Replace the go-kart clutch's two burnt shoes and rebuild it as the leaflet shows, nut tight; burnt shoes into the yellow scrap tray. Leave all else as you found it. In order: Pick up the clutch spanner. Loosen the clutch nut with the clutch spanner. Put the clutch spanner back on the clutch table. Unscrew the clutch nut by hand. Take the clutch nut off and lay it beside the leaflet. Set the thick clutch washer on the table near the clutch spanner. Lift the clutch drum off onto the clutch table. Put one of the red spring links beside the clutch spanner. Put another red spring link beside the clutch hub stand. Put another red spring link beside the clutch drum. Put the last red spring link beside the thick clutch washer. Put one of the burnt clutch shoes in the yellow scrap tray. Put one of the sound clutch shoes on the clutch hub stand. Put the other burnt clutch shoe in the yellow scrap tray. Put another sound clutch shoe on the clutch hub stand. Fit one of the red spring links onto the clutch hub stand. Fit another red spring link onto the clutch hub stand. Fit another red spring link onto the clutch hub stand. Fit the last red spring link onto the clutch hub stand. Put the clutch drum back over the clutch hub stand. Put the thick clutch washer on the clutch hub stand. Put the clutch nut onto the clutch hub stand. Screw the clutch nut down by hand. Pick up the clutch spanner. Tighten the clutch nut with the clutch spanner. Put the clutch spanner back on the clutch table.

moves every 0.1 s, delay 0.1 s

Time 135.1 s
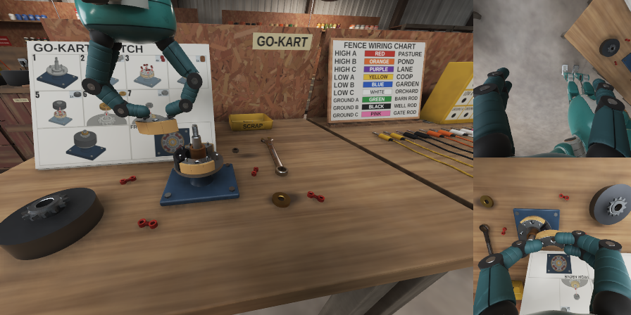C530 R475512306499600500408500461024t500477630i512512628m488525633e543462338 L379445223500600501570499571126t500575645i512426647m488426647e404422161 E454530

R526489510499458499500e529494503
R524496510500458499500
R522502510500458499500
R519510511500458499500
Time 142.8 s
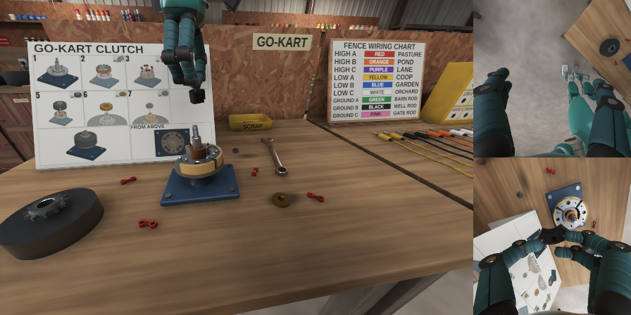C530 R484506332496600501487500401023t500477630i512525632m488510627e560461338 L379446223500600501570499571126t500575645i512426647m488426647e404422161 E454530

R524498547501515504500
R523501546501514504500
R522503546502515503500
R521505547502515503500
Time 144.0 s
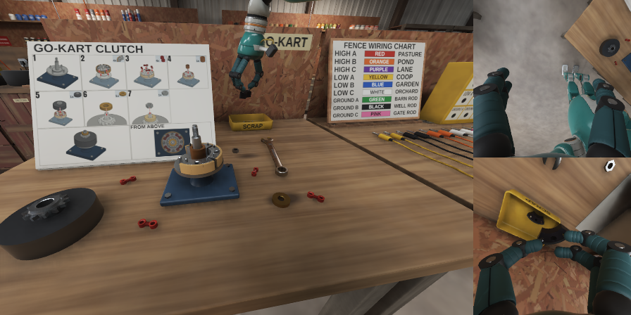C530 R508517395485598516425500433023t500477630i512525632m488510627e573464336 L379445223500600501570499571126t500575645i512426647m488426647e404422161 E454530

R506525543504518502500
R503529541505518502500
R500528533505517502500
R498525522504515502500
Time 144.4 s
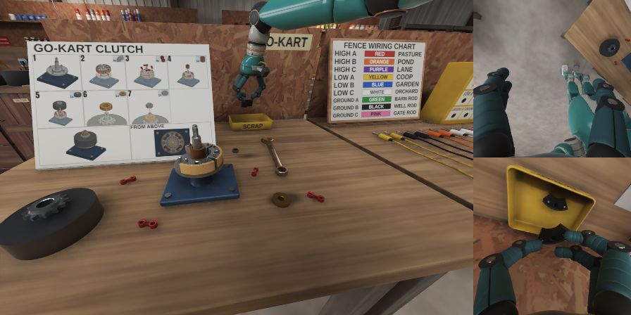C530 R511529412488596525410500455023t500477630i512525632m488510627e563471338 L379445223500600501570500571126t500575645i512426647m488426647e404422161 E454530

R497517512503511501500
R498508505
hold
R499499499501500500500
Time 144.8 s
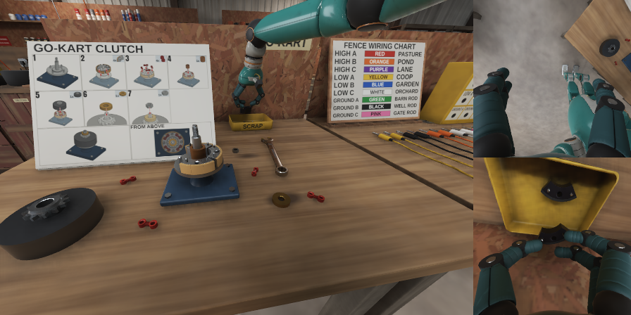C530 R510534416490595528407500464023t500477630i512525632m488510627e559474338 L379445223500600501570499571126t500575645i512426647m488426647e404422161 E454530

hold
R500500500
R500504500
R499511500500500501500
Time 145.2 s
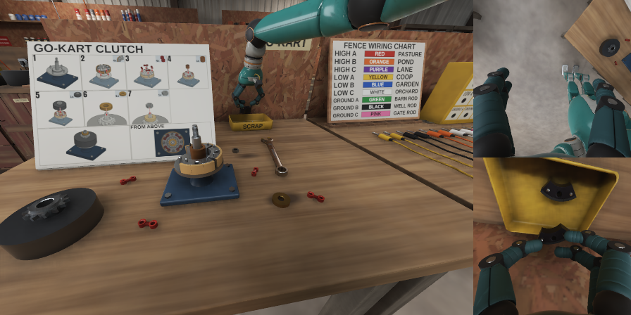C530 R510534416490595529407501465023t500477630i512525632m488510627e560474338 L379445223500600501570499571126t500575645i512426647m488426647e404422161 E454530

R499517500t500509496i500484492
R499519500
R499517500
R500514500e498503500
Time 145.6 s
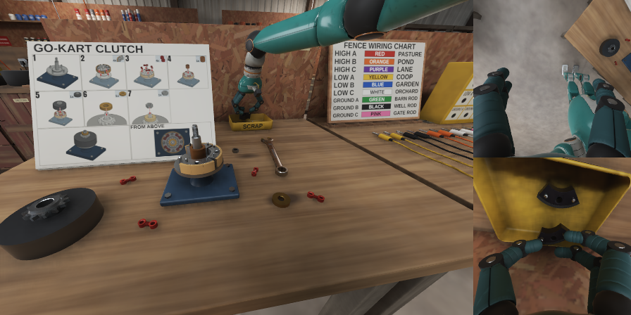C530 R510542416489595529406500465023t500477631i512524632m488510627e558478338 L379446223500600501570499571126t500575645i512426647m488426647e404422161 E454530

R500508500
hold
hold
R500500499
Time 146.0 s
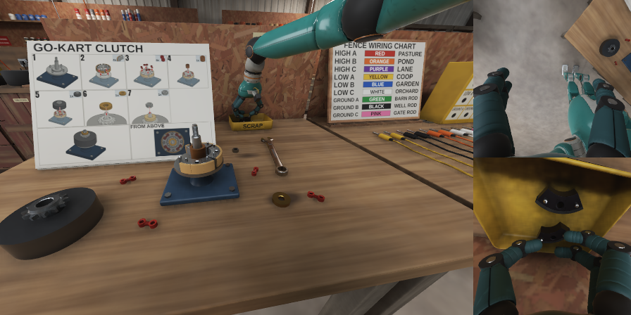C530 R510544416489595529406500465023t500477631i512524632m488510627e558478338 L379445223500600501570499571126t500575645i512426647m488426647e404422161 E454530

hold
R500500500
Rt500505498i500492497
Rt500500499i500499500
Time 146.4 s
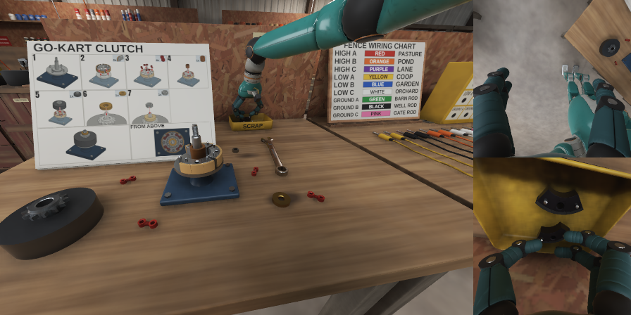C530 R510544416489595529406500465023t500477631i512524632m488510627e558478338 L379445223500600501570499571126t500575645i512426647m488426647e404422161 E454530

Rt500498500i500502500m500502500
Rt500497500i500503500m500503500
R500496500t500494500i500507500m500512502
R500489500t500493499i500507499m500515502
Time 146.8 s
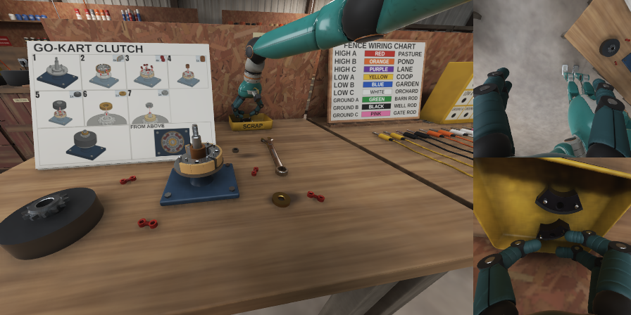C530 R510544416489595529406500465030t500474631i512527632m488515628e558478338 L379445223500600501570499571126t500575645i512426647m488426647e404422161 E454530

R500484500500504500500t500495499i500503499m500513502
R501485499499511500500t500498499i500500499m500508502
R501482496498522500500i500498499m500504501
R501475493497535499500
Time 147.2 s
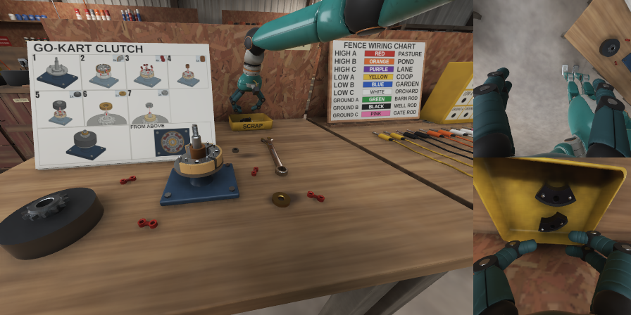C530 R510537415494596529402499482042t500469630i512530631m488527630e558474338 L379445223500600501570499571126t500575645i512426647m488426647e404422161 E454530

R502469490496543500500t500501500i500499500
R503466486496547501500m500501500
R504464484496548501500
R504463484496548501500
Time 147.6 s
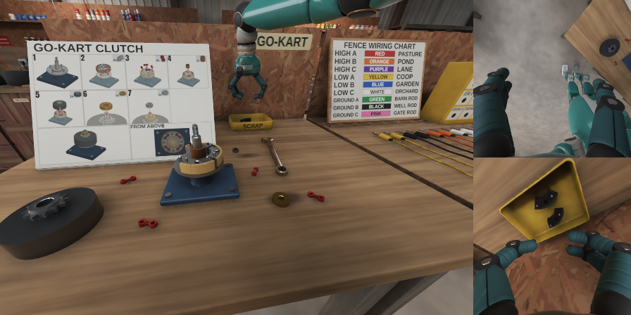C530 R512522409511597521412499548042t500470630i512529631m488529630e552468339 L379445223500600501570500571126t500575645i512426647m488426647e404422161 E454530

R504462483497548502500e486479499
R505460482498548503500e492478498
R507459482498548504500
R507460481498548504500
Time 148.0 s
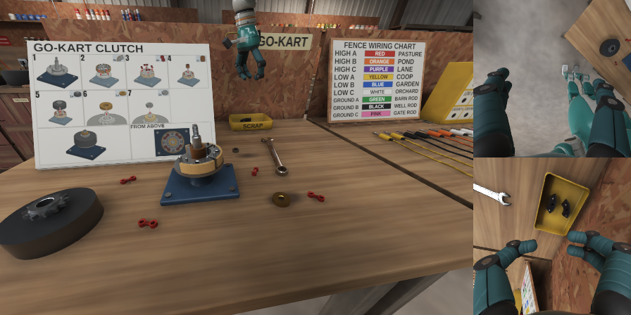C530 R514504401516599506466499594042t500470630i512529631m488529630e549459338 L379445223500600501570499571126t500575645i512426647m488426647e404422161 E454530

R507460481499548504500
R507458482500548504500
R508458482501548504500e515478497
R508458482502547504500e520471495
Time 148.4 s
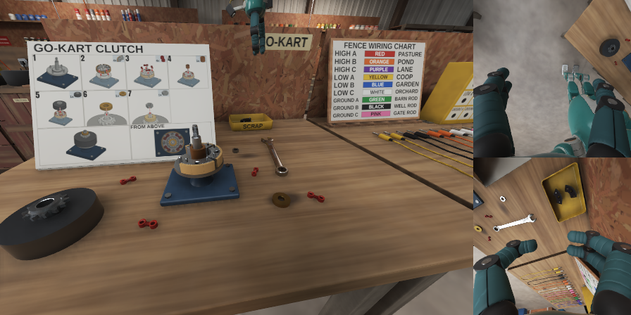C530 R517486393510599496538500593042t500470630i512529631m488529630e553451337 L379446223500600501570499571126t500575645i512426647m488426647e404422161 E454530

R508458483503548503500e521469493
R507460484503548503500e519471492
R507463486503547503500e517476492
R507464488503547503500e514479492
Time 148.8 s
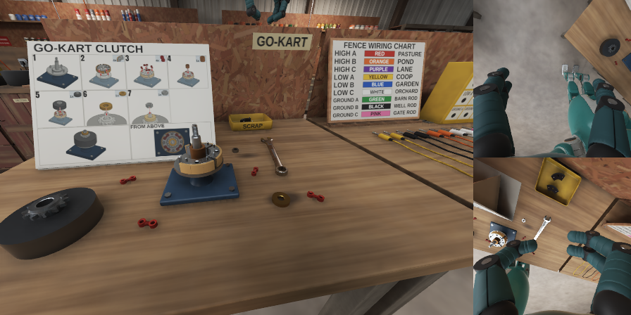C530 R520468386502600497589500545042t500470630i512529631m488529630e562438333 L379445223500600501570499571126t500575645i512426647m488426647e404422161 E454530

R505475491503542501500e510488494
R503486495503533500500e508494496
R501496499502522500500e504498499
R500497500501510500500
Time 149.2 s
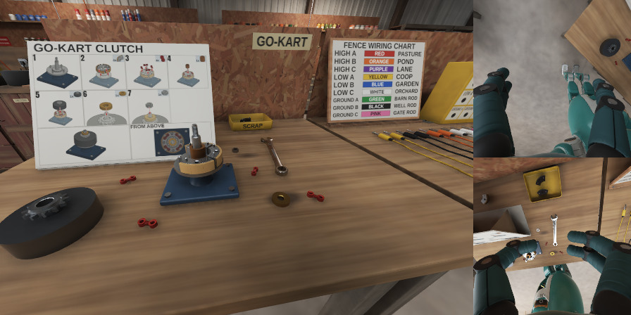C530 R522461383500600500600500496042t500470630i512529631m488529630e566435332 L379445223500600501570499571126t500575645i512426647m488426647e404422161 E454530

hold
hold
hold
R500500500 B500501500
B500502499
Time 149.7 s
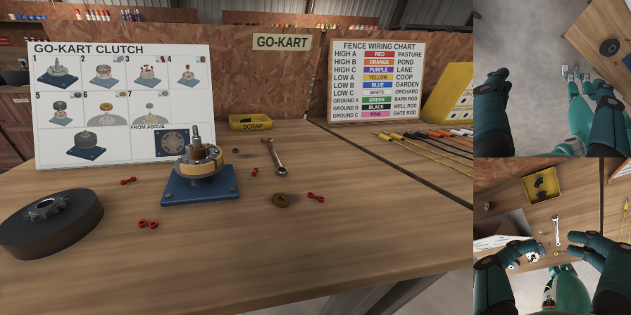C530 R522461383500600500600500494042t500470630i512529631m488529630e565435332 L379446223500600501570499571126t500575645i512426647m488426647e404422161 E454530

B501504498
B501506497
B501508496
B501509496
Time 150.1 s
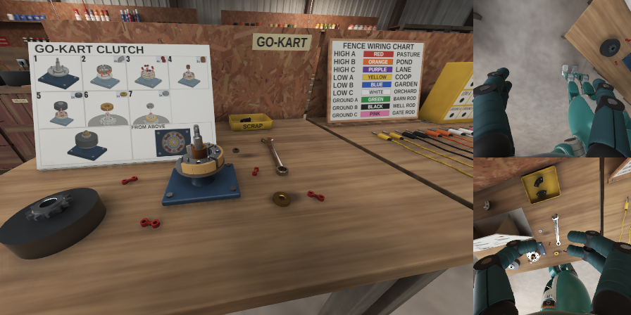C530 R522461383500600500600500494042t500470630i512529631m488529630e565435331 L379446223500600501570500571126t500575645i512426647m488426647e404422161 E454530

B502511495
B502513494
B502515492
B503517492
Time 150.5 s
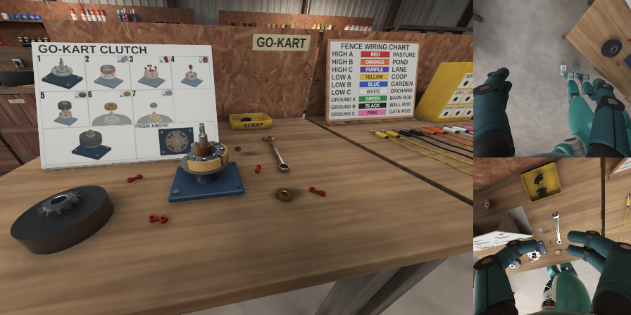C530 R522461383500600500600500494042t500470630i512529631m488529630e565435331 L379446223500600501570500571126t500575645i512426647m488426647e403422161 E454530

B503519491
B503520490
B503522489
B504523489
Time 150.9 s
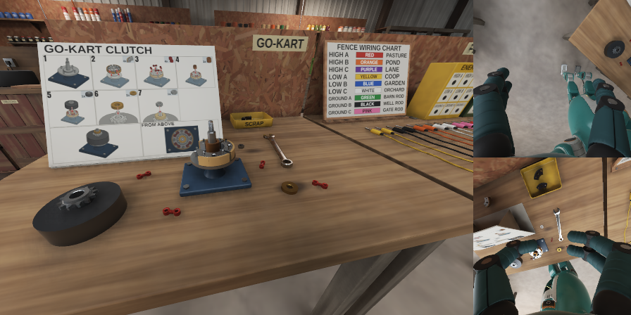C530 R522461383500600500600500494042t500470630i512529631m488529630e565435331 L379446223500600501570500571126t500575645i512426647m488426647e403422161 E454530

B504525488
B504526488
B504528487
B505530486
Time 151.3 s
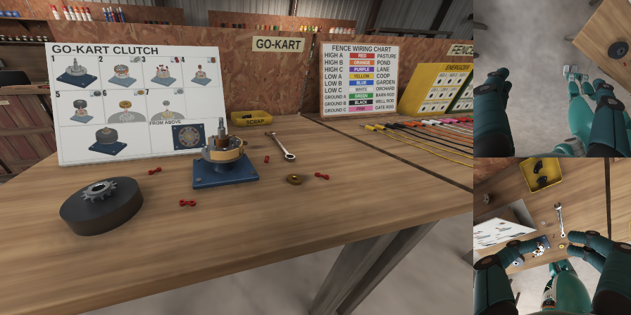C530 R522461383500600500600500494042t500470630i512529631m488529630e565435330 L379446223500600501570500571126t500575645i512426647m488426647e403422161 E454530

B505531485
B505532485
B505533484
B506534483
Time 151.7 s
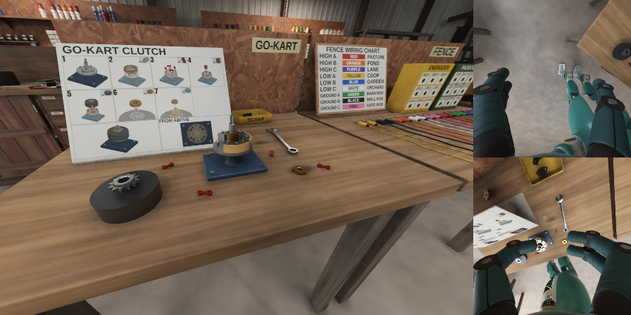C530 R522461383500600500600500494042t500470630i512529631m488529630e565435330 L379446223500600501570500571126t500575645i512426647m488426647e403422161 E454530

B506535483
B506536483
B506537482
B506537482
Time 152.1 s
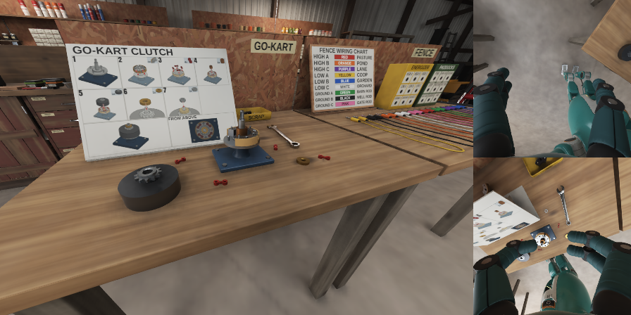C530 R522461383500600500600500494042t500470630i512529631m488529630e565435330 L379446223500600501570500571126t500575645i512426647m488426647e402422161 E454530

B506538482
B506539481
B506539481
B507540481
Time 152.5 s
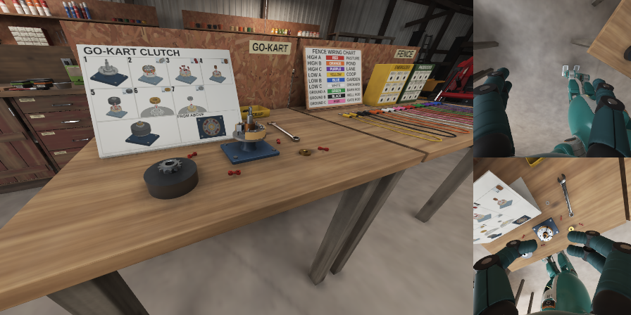C530 R522461383500600500600500494042t500470630i512529631m488529630e565435330 L379446223500600501570500571126t500575645i512426647m488426647e402422161 E454530

B507540481
B507540481
B506540481
B506540480
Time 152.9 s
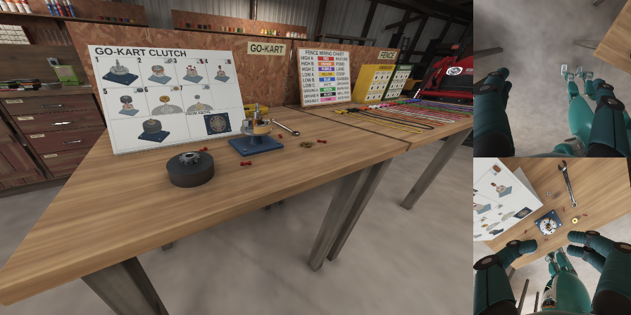C530 R522461383500600500600500494042t500470630i512529631m488529630e565435330 L379446223500600501570500571126t500575645i512426647m488426647e402422161 E454530

B507540480
B507540481
B506539481
B506540481
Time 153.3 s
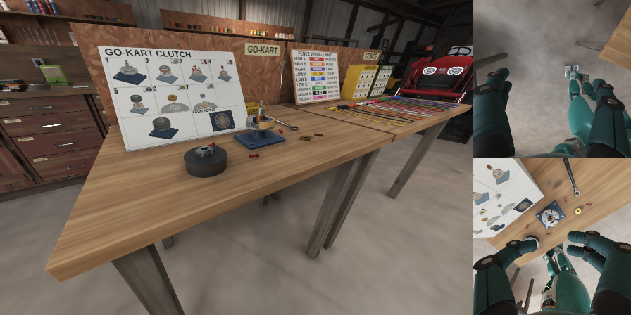C530 R522461383500600500600500494042t500470630i512529631m488529630e565435330 L379446223500600501570499571126t500575645i512426647m488426647e402422161 E454530

B506539482
B506538482
B506538482
B506537482
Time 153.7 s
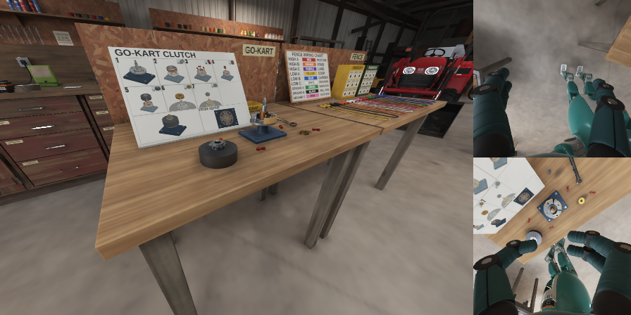C530 R522461383500600500600500494042t500470630i512529631m488529630e565435330 L379446223500600501570499571126t500575645i512426647m488426647e402422161 E454530

B506536482
B506535483
B506534484
B506533484
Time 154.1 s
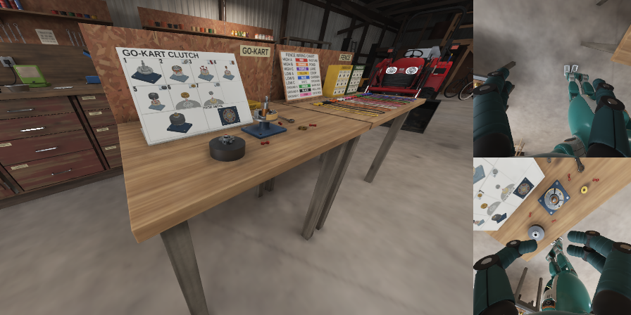C530 R522461383500600500600500494042t500470630i512529631m488529630e565435330 L379446223500600501570500571126t500575645i512426647m488426647e403422161 E454530

B505532484
B505531485
B504530486
B504529486
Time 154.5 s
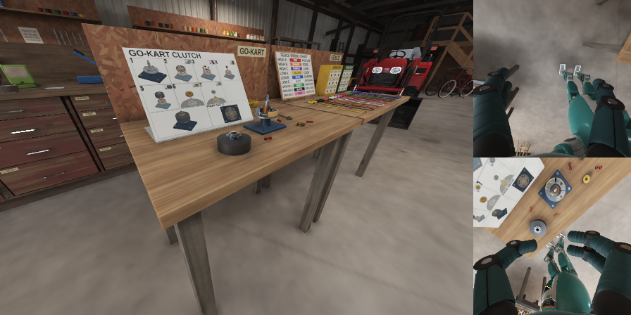C530 R522461383500600500600500494042t500470630i512529631m488529630e565435330 L379446223500600501570499571126t500575645i512426647m488426647e403422161 E454530

B504527487
B504525488
B504523489
B504523489
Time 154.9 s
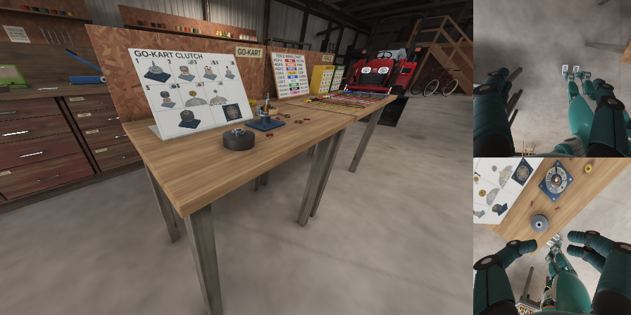C530 R522461383500600500600500494042t500470630i512529631m488529630e565435331 L379446223500600501570499571126t500575645i512426647m488426647e403422161 E454530

B503521490
B503519491
B503517492
B502515492
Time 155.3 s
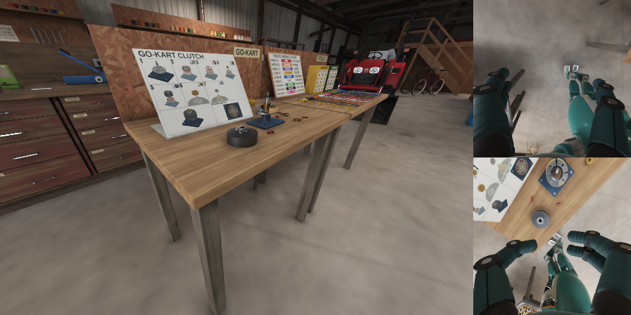C530 R522461383500600500600500494042t500470630i512529631m488529630e565435331 L379446223500600501570499571126t500575645i512426647m488426647e404422161 E454530

B502513493
B502512494
B501510496
B501508497
